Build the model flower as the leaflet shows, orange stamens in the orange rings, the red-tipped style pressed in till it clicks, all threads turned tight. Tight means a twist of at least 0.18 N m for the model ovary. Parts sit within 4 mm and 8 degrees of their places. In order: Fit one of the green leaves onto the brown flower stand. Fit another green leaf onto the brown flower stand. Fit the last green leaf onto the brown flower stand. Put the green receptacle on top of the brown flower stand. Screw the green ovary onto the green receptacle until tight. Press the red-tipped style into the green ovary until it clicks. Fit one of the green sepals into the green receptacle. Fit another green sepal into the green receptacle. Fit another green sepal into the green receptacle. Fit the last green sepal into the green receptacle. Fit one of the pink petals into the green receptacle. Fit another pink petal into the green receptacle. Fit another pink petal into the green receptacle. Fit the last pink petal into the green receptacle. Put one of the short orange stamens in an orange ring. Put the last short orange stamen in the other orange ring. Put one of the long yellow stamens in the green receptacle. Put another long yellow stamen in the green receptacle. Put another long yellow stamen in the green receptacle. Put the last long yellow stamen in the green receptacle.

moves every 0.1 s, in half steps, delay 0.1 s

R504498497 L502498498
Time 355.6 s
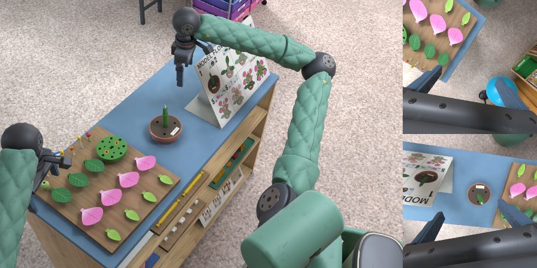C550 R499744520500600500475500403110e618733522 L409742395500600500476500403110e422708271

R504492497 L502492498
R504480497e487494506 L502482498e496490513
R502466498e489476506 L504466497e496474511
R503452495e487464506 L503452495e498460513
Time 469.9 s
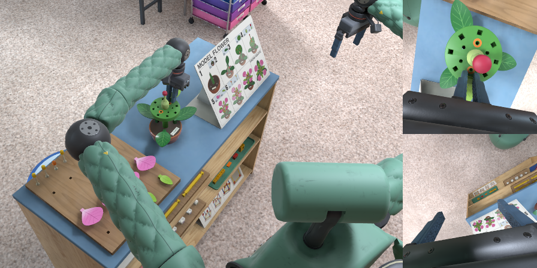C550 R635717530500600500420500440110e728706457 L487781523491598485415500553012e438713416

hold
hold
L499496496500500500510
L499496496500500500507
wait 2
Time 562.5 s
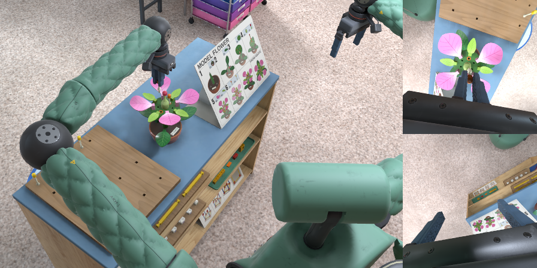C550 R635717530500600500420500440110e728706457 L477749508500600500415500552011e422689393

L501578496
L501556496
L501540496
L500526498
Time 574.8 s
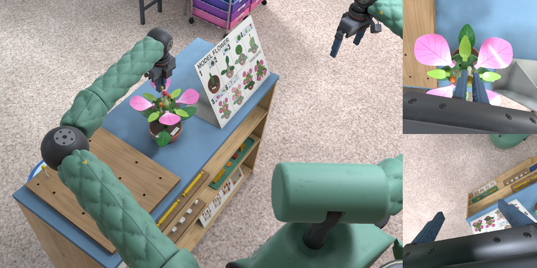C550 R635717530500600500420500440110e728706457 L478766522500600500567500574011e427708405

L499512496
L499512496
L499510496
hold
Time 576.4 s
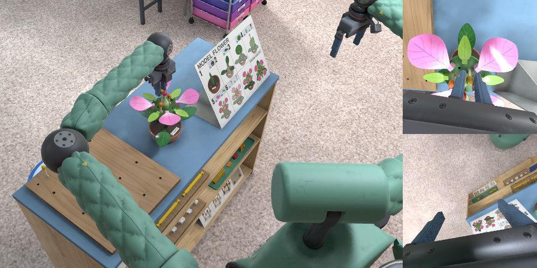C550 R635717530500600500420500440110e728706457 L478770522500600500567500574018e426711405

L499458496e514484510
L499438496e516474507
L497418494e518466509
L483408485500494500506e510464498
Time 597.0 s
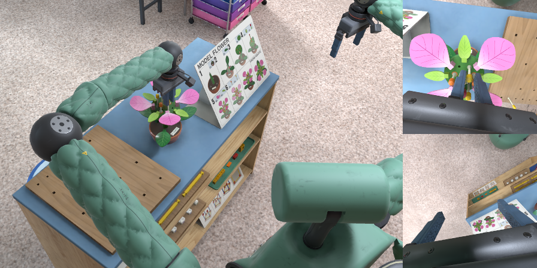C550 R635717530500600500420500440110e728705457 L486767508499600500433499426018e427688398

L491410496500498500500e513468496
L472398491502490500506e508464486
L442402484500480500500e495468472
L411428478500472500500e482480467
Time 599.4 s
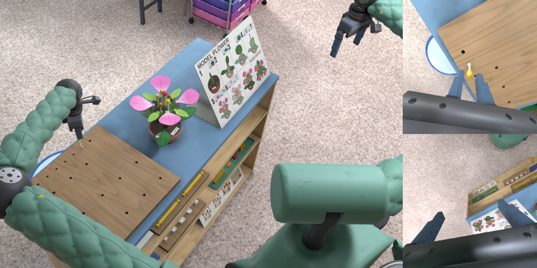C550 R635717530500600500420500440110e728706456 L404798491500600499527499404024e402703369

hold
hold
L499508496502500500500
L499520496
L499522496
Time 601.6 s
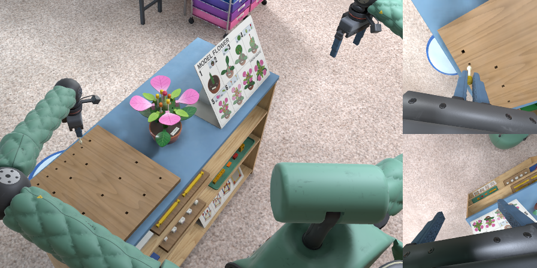C550 R634717530500600500420500440110e729705456 L405794490500600500527500404011e402702368

L566404517500496500500e527458528
L577404519500496500500e532454533
L581404522500494500500e535456534
L581406520500492500500e537458536
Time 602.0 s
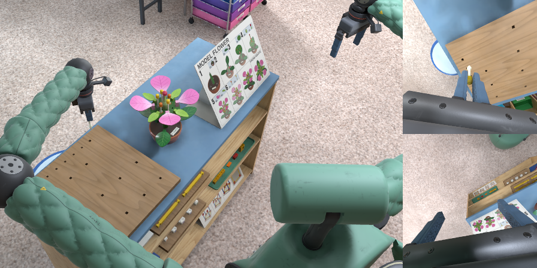C550 R635717530500600500420500440110e728706456 L418775494500600501530501404011e407690370

L581404520500492500500e540458540
L581406520500494498500e542460539
L585408521500494498500e546460542
L585412521500492500500e549464544
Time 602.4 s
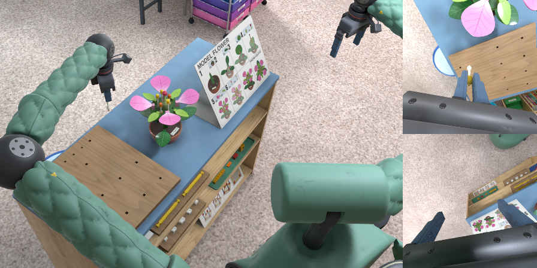C550 R635717530500600500420500440110e728705456 L436754500500600500535501406011e414679375

L587408523500492500500e553462545
L587412523500492500500e555464545
L589414522500492500500e560466548
L594426524502494500500e562472552
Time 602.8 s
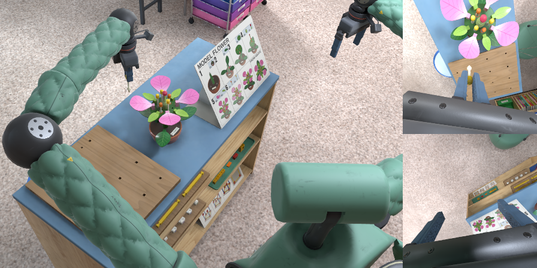C550 R635717530500600500420500440110e728705457 L455735505500600500541500409011e424669382

L602458526500494500500e563484558
L611494529500494500500e565496568
L600540527500494500500e551518566
L579574520e535534561
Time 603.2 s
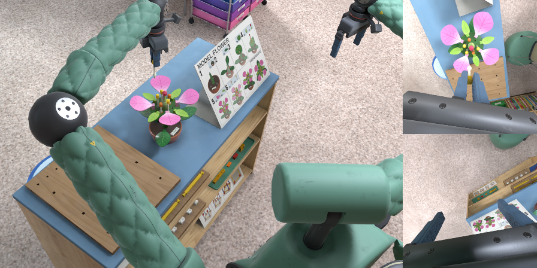C550 R635717529500600500420500440110e728706457 L478726512499600500545500411011e437663391

L545598510502498498500e517544550
L519606503502498498500e503552540
L504598497e498552533
L501580496e499546531
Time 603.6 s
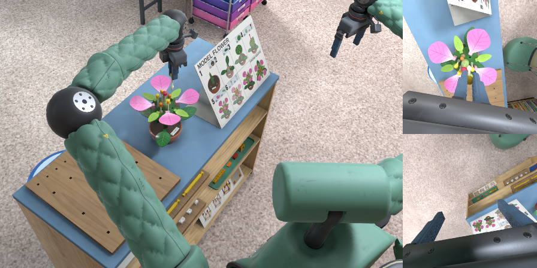C550 R635717530500600500420500440110e728706457 L489746515500600500547500412011e440669399

L499554496e503536526
L501542496
L501528496
L499514496
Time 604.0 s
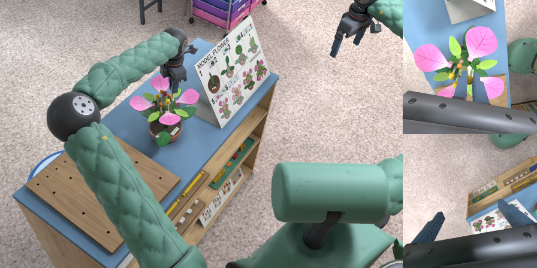C550 R635717529500600500420500440110e728706457 L490761515500600500547500412011e439675402

L497504496
hold
hold
hold
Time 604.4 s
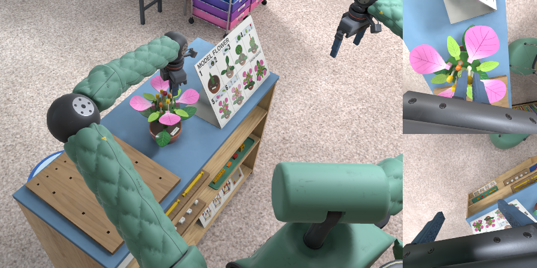C550 R635717529500600500420500440110e728706457 L490763515500600500547500412011e438676402

L500506498
L500514498
L500514498
L499510496
L499512496
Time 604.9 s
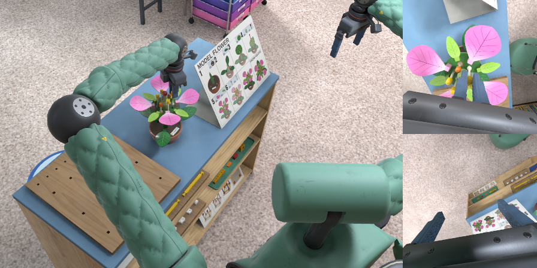C550 R635717530500600500420500440110e728706457 L490766515500600500547500412011e438678403

L499512496
L499512496
L500508498
L500504498
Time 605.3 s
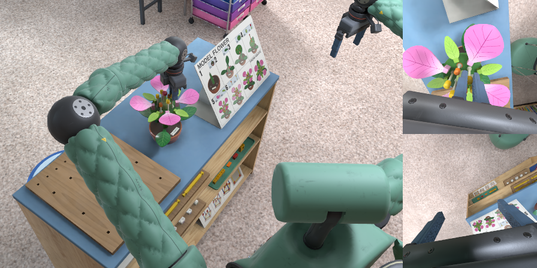C550 R635717529500600500420500440110e728706457 L490769515500600500547500412011e437680403

L499500496
hold
L499498496
hold
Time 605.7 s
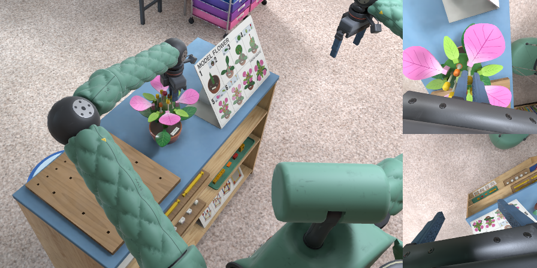C550 R635717529500600500420500440110e728706457 L490770515500600500547500412011e437680403

hold
L500496498500500500510
L500496498500500500507
hold
hold
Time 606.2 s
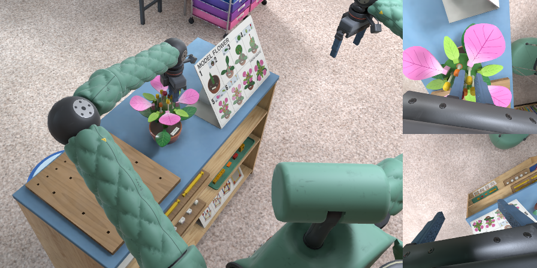C550 R635717530500600500420500440110e728706457 L490770515500600500547500412018e437680404

L499494496
L499486496e512502512
L499474496e514496510
L501460496e512494508
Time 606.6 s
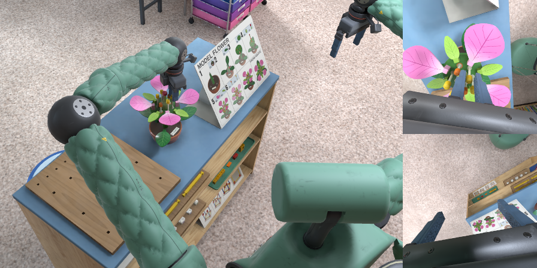C550 R634717530500600500420500440110e728706457 L489768515500600500547500412018e438679403

L501446496e511492506
L501430494e513484502
L504420489500500500540e514476498
L509414480500500500540e513470492
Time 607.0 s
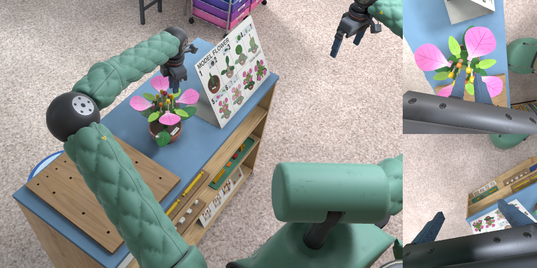C550 R635717530500600500420500440110e728706457 L490756515500600500547500412018e438674401

L513422469500500500540e510472488
L517428458500500500540e505472483
L520444456500500500540e503476485
L520458454500500500540e504478487
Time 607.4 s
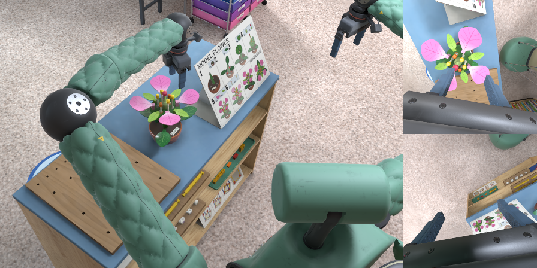C550 R635717529500600500420500440110e728706457 L493740508500600501547501412073e439665395

L518474462500500498527
L511484474
L505490485498500500500
hold
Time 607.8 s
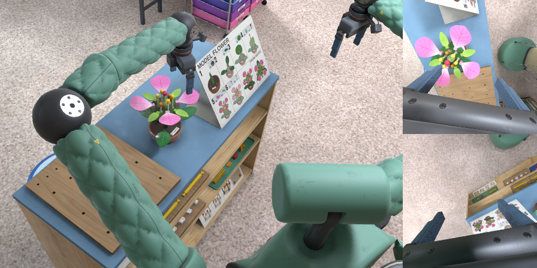C550 R635717529500600500420500440110e728706457 L496736502500600501547500412110e438661390

hold
hold
hold
hold
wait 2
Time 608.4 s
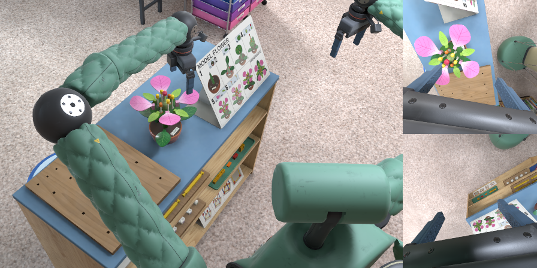C550 R635717529500600500420500440110e728706457 L496735501500600500547500412110e438660390

hold
L499496494
hold
L499496496
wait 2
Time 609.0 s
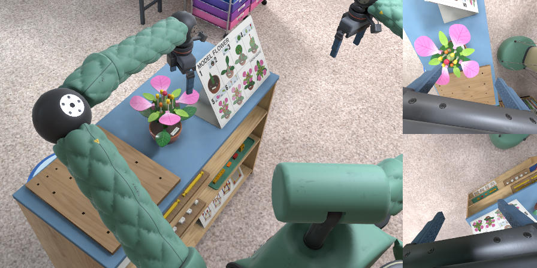C550 R635717529500600500420500440110e728706457 L496735501500600500547500412110e438660389

hold
hold
hold
hold
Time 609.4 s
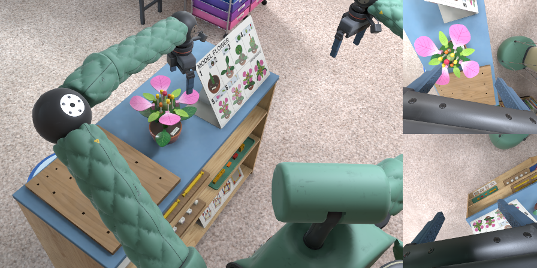C550 R635717530500600500420500440110e728706457 L496735501500600500547500412110e438660389

hold
hold
hold
hold
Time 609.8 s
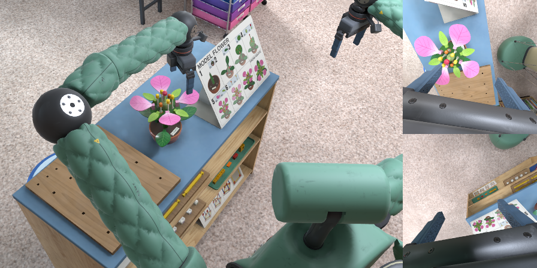C550 R635717530500600500420500440110e728706457 L496735501500600500547500412110e438660389

done
